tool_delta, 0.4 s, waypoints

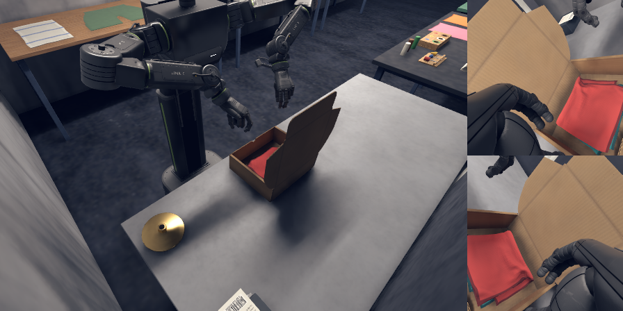R 27 577 704, 6 100 -6, 94 -8 -33, 36, tips 12 15 104, 20 64 105, 6 64 105, -8 34 55, -18 33 50. L 186 574 852, 5 100 -7, -21 8 97, 36, tips 12 -15 105, 20 -63 105, 5 -64 105, -9 -34 55, -18 -32 50. Base. Camera 796, 1 71 70, 100 -1 0

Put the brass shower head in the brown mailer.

R348431540504501527503t500498500i500501500m500501500r500500500l501500500 L502499500500500500501t500500500i500500500m500500500r500500500l500499500 B500500500
